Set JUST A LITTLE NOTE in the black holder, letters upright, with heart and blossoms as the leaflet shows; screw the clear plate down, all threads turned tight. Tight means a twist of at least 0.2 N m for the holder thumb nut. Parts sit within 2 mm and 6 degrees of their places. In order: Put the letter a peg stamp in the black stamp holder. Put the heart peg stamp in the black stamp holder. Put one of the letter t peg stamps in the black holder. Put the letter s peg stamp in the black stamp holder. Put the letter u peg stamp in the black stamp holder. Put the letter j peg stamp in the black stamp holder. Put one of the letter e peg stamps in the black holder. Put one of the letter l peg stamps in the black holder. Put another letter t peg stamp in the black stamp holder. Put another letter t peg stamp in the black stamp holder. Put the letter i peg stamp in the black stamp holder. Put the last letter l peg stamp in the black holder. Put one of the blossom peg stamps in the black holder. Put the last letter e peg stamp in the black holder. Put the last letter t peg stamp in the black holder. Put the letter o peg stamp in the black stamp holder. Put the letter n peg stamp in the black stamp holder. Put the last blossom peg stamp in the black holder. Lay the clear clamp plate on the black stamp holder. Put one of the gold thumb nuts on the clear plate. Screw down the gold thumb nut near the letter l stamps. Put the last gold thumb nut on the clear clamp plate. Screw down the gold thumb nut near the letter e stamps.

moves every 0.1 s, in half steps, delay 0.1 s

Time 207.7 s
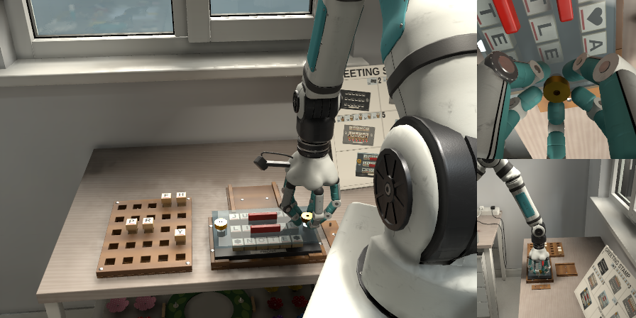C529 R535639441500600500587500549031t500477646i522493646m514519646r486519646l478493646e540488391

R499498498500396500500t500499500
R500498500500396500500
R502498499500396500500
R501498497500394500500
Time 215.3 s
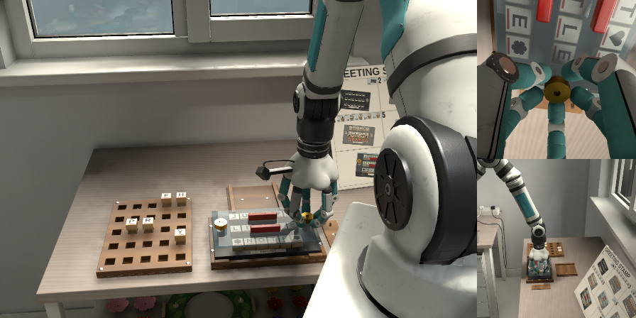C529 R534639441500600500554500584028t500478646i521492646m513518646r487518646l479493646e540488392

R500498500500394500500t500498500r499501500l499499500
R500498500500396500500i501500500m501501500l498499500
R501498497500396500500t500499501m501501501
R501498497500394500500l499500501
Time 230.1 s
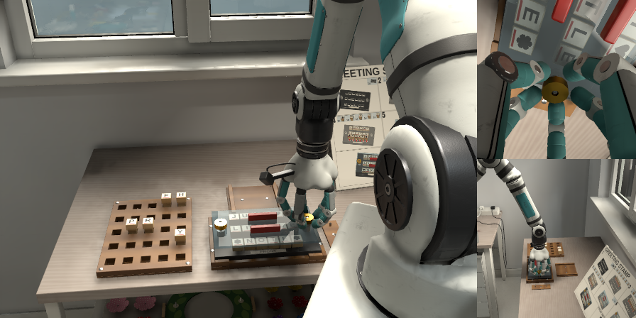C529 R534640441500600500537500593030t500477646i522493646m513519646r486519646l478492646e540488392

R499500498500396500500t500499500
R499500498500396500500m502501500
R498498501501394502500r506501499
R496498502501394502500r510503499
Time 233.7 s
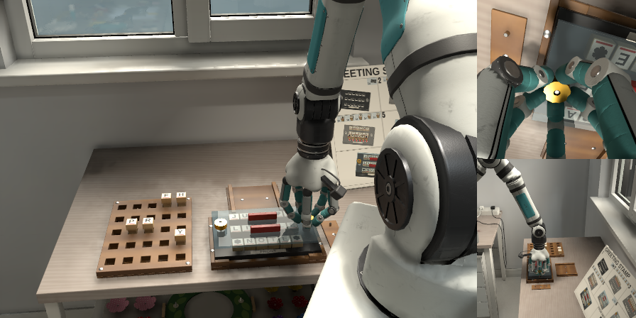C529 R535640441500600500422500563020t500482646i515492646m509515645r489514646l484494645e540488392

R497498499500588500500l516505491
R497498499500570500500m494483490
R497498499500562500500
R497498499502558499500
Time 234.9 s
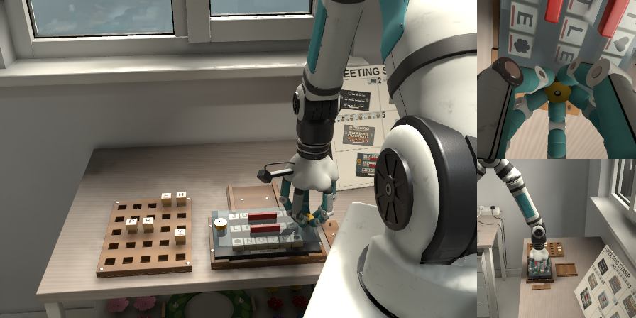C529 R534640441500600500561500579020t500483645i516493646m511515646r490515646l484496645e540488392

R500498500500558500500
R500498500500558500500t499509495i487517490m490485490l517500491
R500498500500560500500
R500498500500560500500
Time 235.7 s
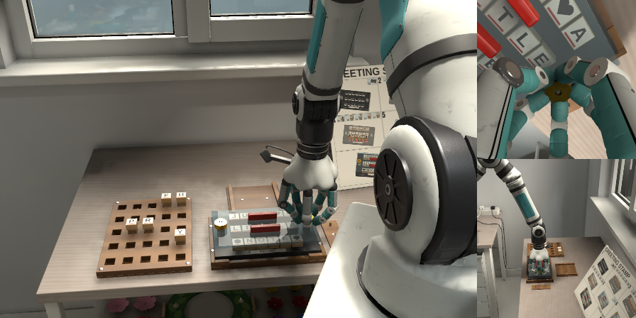C529 R534640441500600500599500510019t500484645i515490646m514513646r492516645l484499645e540488392

hold
Rm485489490l518493491
hold
hold
Rt500507496m485489490r505483490l518493491
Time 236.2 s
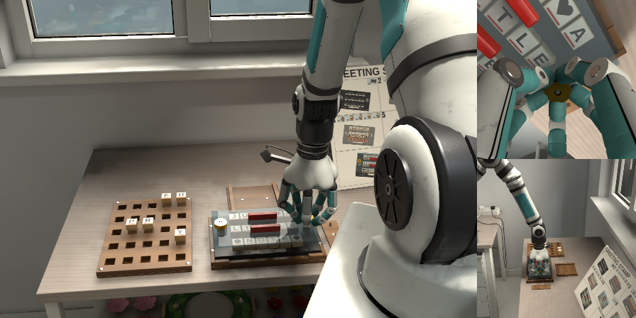C529 R534640441500600500600500510019t500483645i515491646m512514646r490515645l484497645e540488392

Ri489517491m485490490r505484491l517492491
Ri490517491m485491491
R500498500500510500500r505484491
R500498500500526500500m485490490
R499498498500538500500i489518491m484490490r505483490l518492491
R499498498500542500500
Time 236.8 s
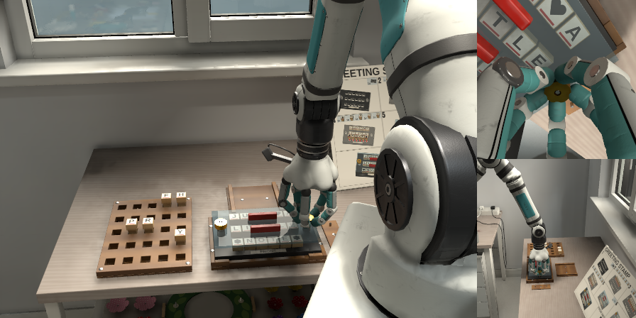C529 R534640441500600500600500502019t500483645i515491646m512514646r490515645l483496645e540488392

R500498500500542500500
R500498500500542500500
R501498497500532500500m483489489l512505493
R502498495500516500500i491518491r505481489l512507492
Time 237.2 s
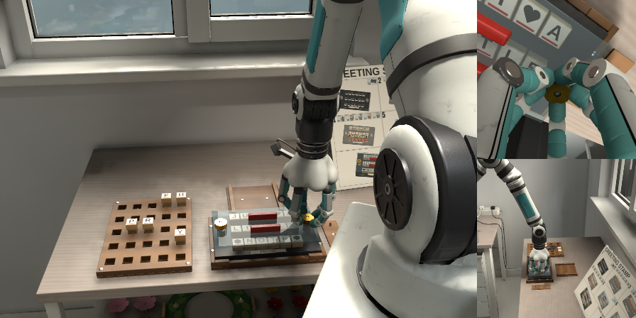C529 R534640441500600500595500470020t500484645i513491645m512514646r490516646l488488644e540488392

Rm483490489
Rt500506497i492518492m482490489r504480489l513507492
hold
R501498497500500500500r504479489l513508492
hold
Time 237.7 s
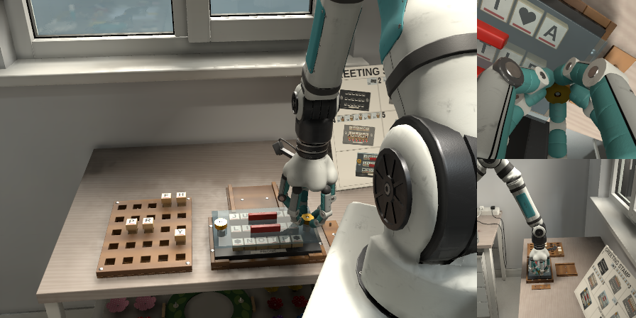C529 R534640441500600500594500467020t500484645i513491645m513514646r490516646l487490644e540488392

Rt500505497l513510491
hold
R501498497500500500500
Ri493518492m481490488r503478488l513511491
Rl512512491
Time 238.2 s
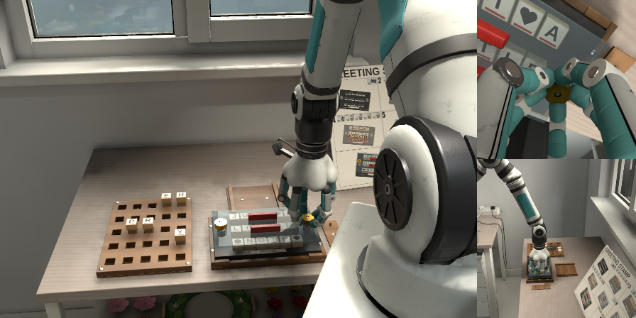C529 R534640441500600499595500468020t500484644i513491645m512514646r490516646l487490644e539488392

Rt500504498i493517493r504478488l512513491
R501498497t500503498i495512495m487492492r504485492l510507494
Rt500501500i499504499m496498498r501495498l503502499
Rt500499500i501500500m501500500r501500500l500499500
Ri501500500r499500500l499500500
Rt500499500m500501500r499500500
Rt500499500i501501500l499500500
Rt500497500i504500500m500503500r497502500l497500500
Rt500493500i511500500m502507500r494505500l491500500
Rt500492501i512501501m502507500r493506500l490501501
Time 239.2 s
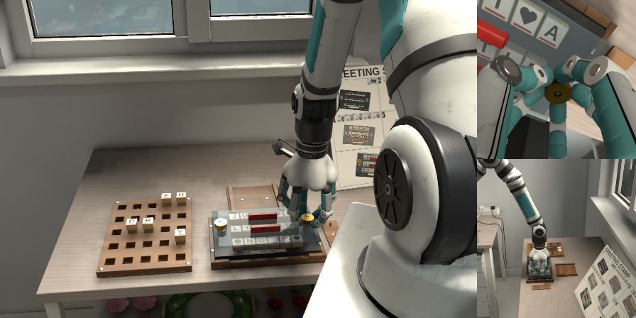C529 R534640441500600499595500468025t500481645i515489645m514516646r488518646l485489645e539488392

Ri508501501r496504500
R501494497t500497501l496501501
R501480497503504501500t500498501i502501501r500500501l498501501
R501458497r501499501
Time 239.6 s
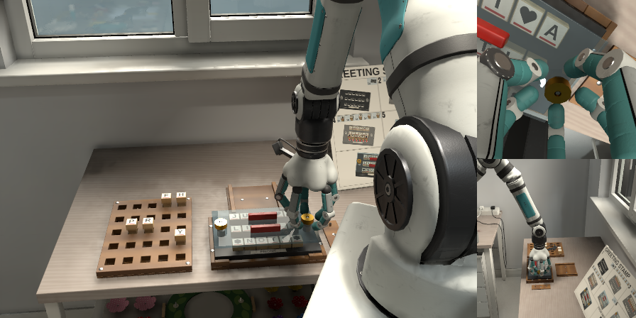C529 R534640441500600499595500468039t500474646i525491646m516522646r483523646l475490646e540488392

R495432498500502500500
R487414495r501499500
R471408494
R460414495
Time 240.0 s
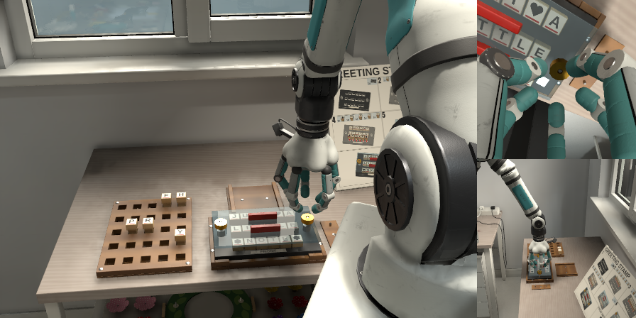C529 R533626441500600500594500466039t500473647i527491647m516523646r483523647l474491646e540480383

R458428495
R463444496
R472462498
R483474497
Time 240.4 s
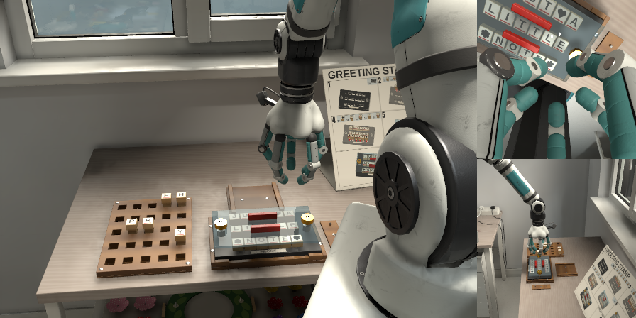C529 R525612440500600500594500466039t500473647i527491647m516523646r483523647l474491646e538473372

R493488499
R497496499
hold
hold
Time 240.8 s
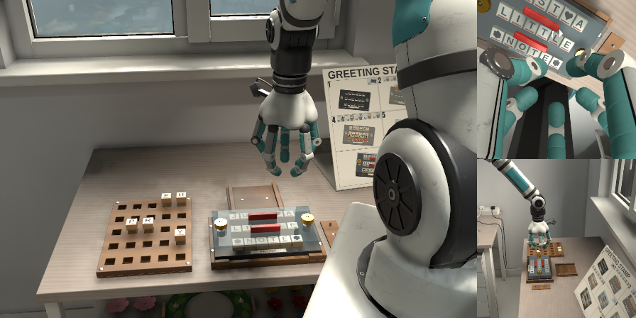C529 R522607440500600500594500466039t500473647i527491647m516523646r483523647l474491646e537472370

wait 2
R502498499
R502500499
R502500499
hold
R502498499
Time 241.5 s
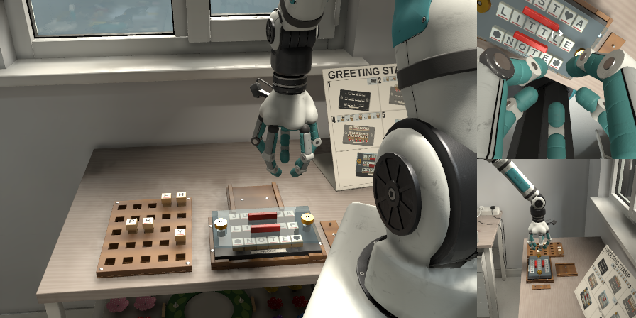C529 R522608440500600500594500466039t500473647i527491647m516523646r483523647l474491646e537472370

hold
hold
hold
hold
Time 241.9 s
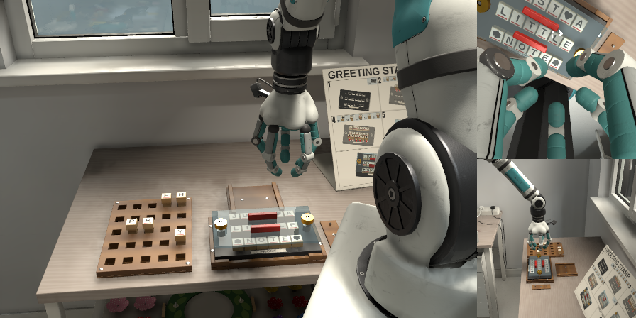C529 R522608440500600500594500466039t500473647i527491647m516523646r483523647l474491646e538472370

hold
hold
hold
hold
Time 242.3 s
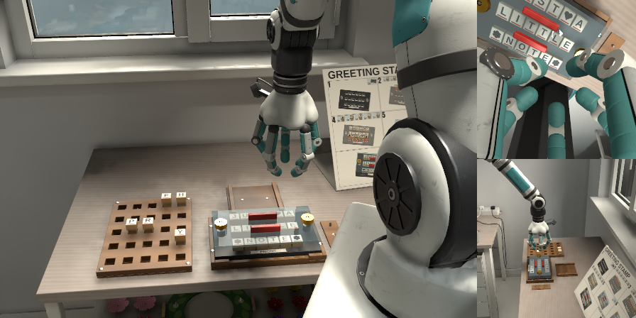C529 R522608440500600500594500466039t500473647i527491647m516523646r483523647l474491646e538472370

done
